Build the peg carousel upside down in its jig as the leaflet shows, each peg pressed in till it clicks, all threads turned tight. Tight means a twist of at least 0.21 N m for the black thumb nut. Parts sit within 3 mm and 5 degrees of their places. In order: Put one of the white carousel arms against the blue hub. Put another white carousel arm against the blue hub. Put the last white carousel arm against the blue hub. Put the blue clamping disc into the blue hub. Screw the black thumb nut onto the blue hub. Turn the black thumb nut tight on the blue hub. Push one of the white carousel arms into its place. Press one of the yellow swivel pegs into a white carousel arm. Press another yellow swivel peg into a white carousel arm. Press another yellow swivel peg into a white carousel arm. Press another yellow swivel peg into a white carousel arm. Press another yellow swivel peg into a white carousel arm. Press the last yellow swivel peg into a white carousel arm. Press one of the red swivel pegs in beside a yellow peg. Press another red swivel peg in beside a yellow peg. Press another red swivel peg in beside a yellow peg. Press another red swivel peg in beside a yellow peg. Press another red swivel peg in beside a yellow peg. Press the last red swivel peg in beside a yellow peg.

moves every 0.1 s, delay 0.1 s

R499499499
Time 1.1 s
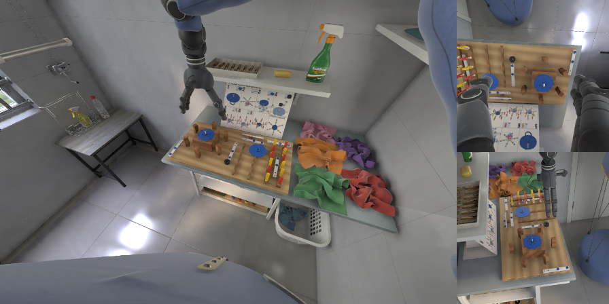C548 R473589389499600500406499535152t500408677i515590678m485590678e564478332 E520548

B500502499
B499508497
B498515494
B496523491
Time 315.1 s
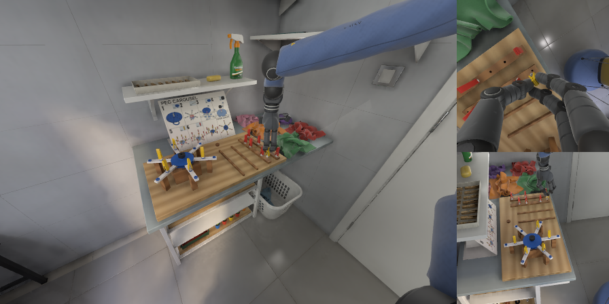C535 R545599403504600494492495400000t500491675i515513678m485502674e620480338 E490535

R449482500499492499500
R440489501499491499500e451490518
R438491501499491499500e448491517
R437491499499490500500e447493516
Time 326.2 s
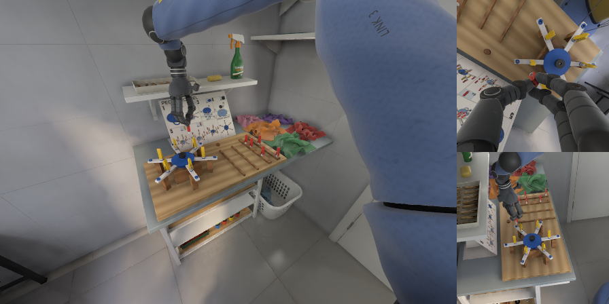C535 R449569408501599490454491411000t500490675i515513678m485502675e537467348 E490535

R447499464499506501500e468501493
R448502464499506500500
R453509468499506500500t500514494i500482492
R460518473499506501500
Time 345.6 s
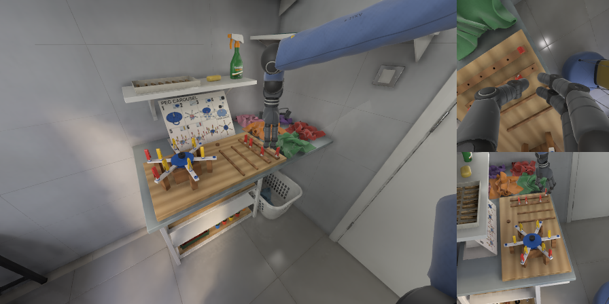C535 R548596405504600493494493400014t500481677i515518678m485517678e620478337 E490535

R523504510501503499500
R516502506
R511501504501501500500
hold
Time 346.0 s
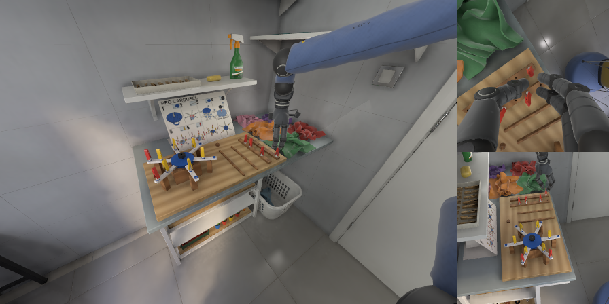C535 R559599410503600493490494401014t500481677i515518678m485517678e625480335 E490535

R501499500
hold
hold
hold
R499502500500499500500
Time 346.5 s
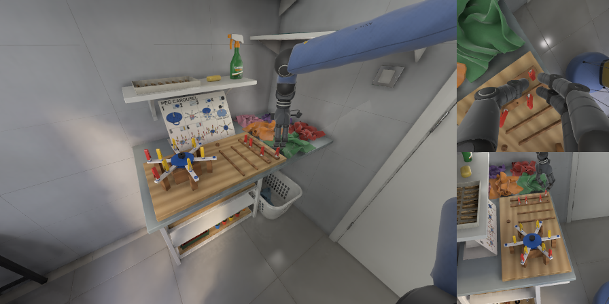C535 R560599410503600494489494401014t500481677i515518678m485517678e626481335 E490535

R498506500500498500500
R499509500
R499509499
R499508499
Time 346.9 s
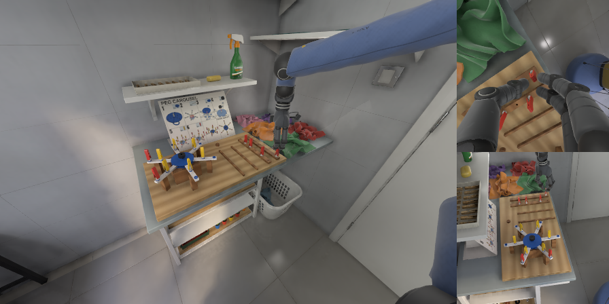C535 R560603411503600494491494401014t500481677i515518678m485517678e625482336 E490535

R499507499e503512506
R499505499e505514506
Re505513506
R499499499
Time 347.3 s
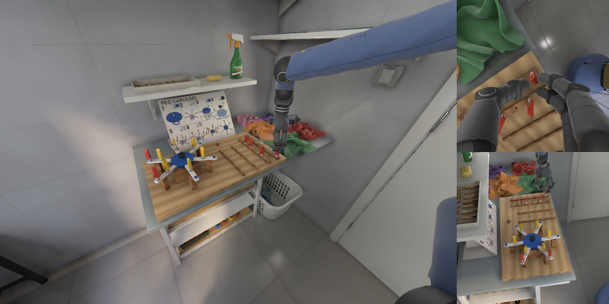C535 R560606411503600494491494401014t500481677i515518678m485517678e627486338 E490535

hold
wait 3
Rt500504500i500496500m500497500
Rt500505500i500495500m500496500
Rt500505500i500495500
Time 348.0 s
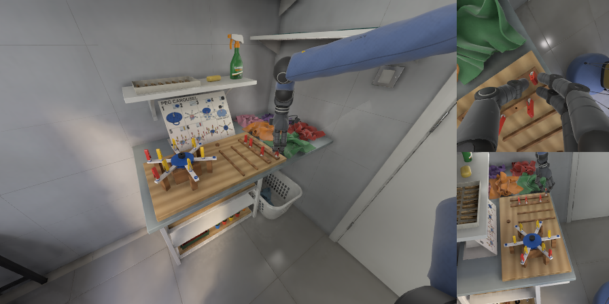C535 R560606411503600494491494401013t500482677i515517678m485517678e627487338 E490535

Rt500505500i500495500m500496500
Rt500505500i500495500m500496500
Rt500500499i500499500m500496501
Rt500499499m500496500
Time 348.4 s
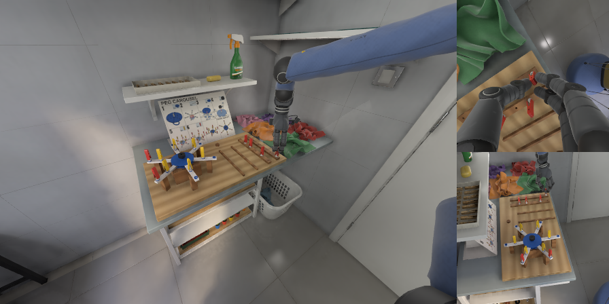C535 R560606411503600494491494401003t500487677i515513679m485512678e627487338 E490535

Rm500495500
R499498499t500509497i500493497m500496498
R499497499t500516494i500488495m500492496
R498492498t500521491i500483493m500489494
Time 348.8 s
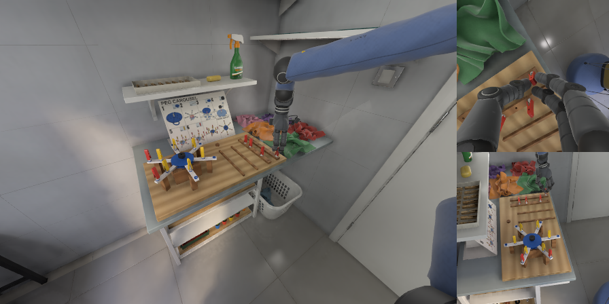C535 R560606411503600494491494401001t500486676i515513679m485508678e627487338 E490535

R495487496500498500500t500518492i500482493
R485483490500493500500t500516492i500481492
R474482483500488500500t500515493
R461483475501482499500i500480491
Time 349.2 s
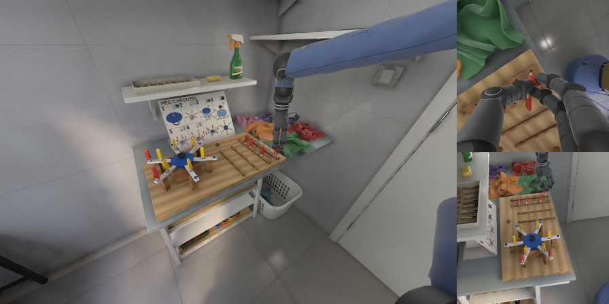C535 R557602409503600494495494400000t500491675i515514679m485503675e626485337 E490535

R452485470501478499500e479484502
R448487467500476500500e475483503
R446487466500475500500e472482504
R447487467500475500500e470483504
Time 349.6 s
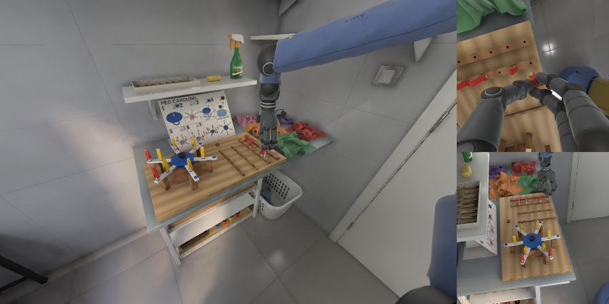C535 R539596398506600497525496403000t500491675i515514679m485503675e618477338 E490535

R447487466500475499500e467483504
R447488466499475499500e465484504
R446487466499475499500e463483504
R446487466499475499500e461483503
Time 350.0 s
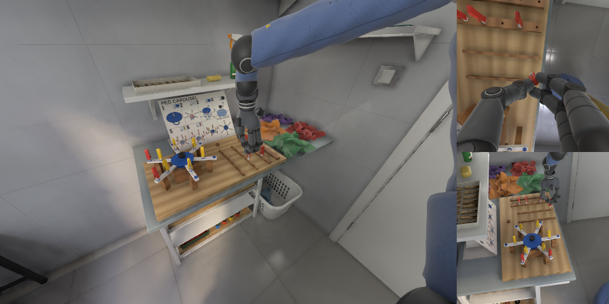C535 R517591384508600500558495419000t500491675i515514679m485503675e603469339 E490535

R445487466499475499500e459483501
R447488467498476499500e458485500
R448488467498476499500e457485498
R451489469499477499500e459487498
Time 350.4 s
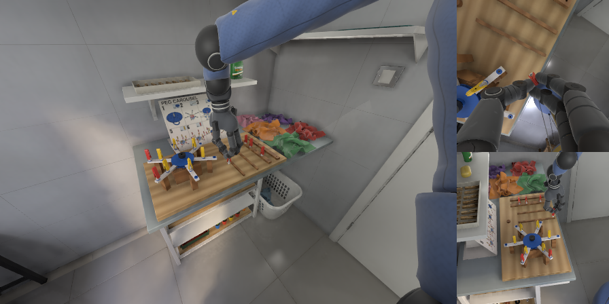C535 R495586371510599503583493444000t500491675i515514679m485503675e585461339 E490535

R455491472499480499500e461489497
R462495476499483499500
R467498480499485499500i500479491
R473502483499487499500
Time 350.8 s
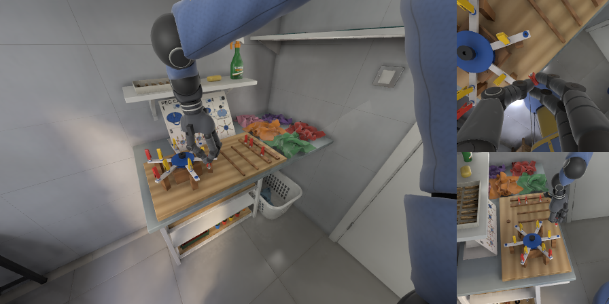C535 R477583359512599505595490471000t500491675i515514679m485503675e567455337 E490535

R479504487499490500500
R486504491499494500500
R492503494499497500500
R496502496
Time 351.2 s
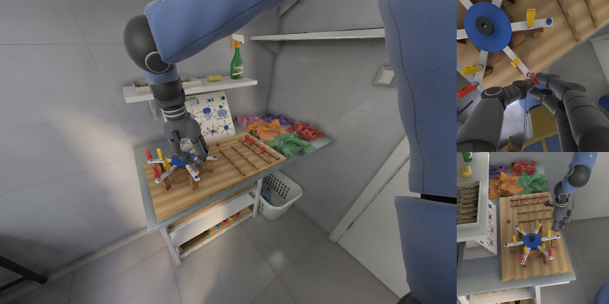C535 R467584354512599506598489487000t500491675i515513679m485503675e557455337 E490535

hold
R499499499
hold
hold
hold
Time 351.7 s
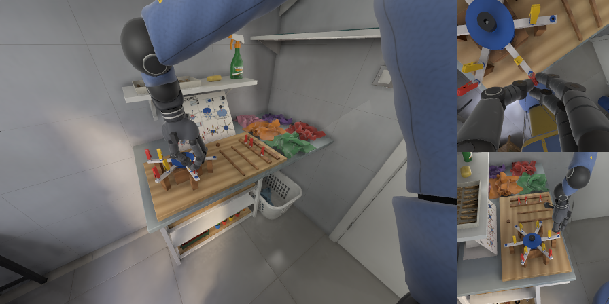C535 R467585353512599505599489487000t500491675i515513679m485503675e557455338 E490535

R499500498501499500500t500514494i500478490
R498501497
R498502497502500499500
R498502498502500499500
R498503498502500499500
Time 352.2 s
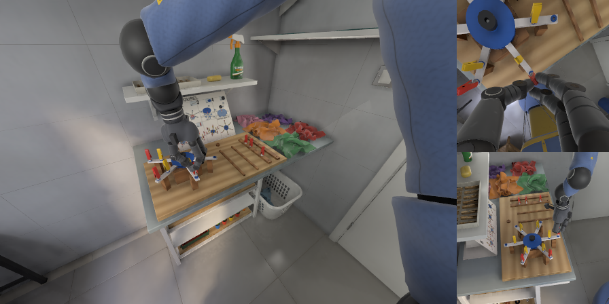C535 R466586353512599507599489488000t500491676i515513679m485503675e556455338 E490535

R499504499
R500505499e497501501
R500505499
R499506499
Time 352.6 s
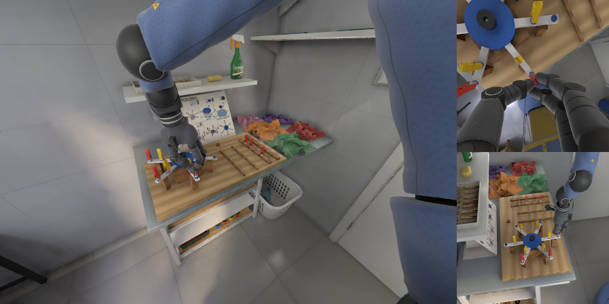C535 R466587353513599508598488487000t500491676i515513679m485503675e554455338 E490535

R499508499
R500509499
R500508499
Rt500516492i500481493
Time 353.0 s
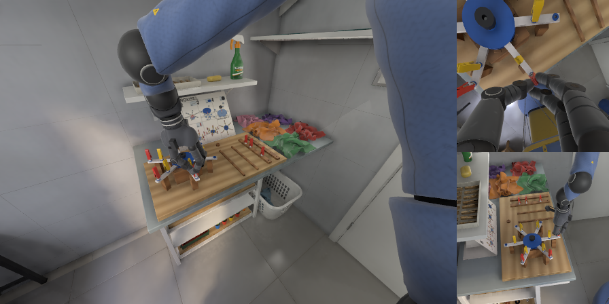C535 R466589353513599509598488487000t500492675i515513679m485503675e553455338 E490535

R500505499
hold
Rt500513494i500484494m500495498
R499502499t500505498i500494498m500498499
